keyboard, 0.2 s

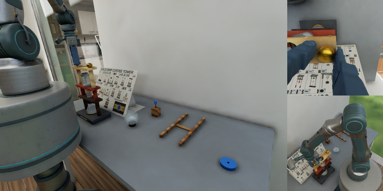R -420 86 910, 0 100 1, -48 -1 88, 38. Base. Camera 423, -3 34 94, 100 7 0

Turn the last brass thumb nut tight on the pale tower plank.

> a5 s6 q25
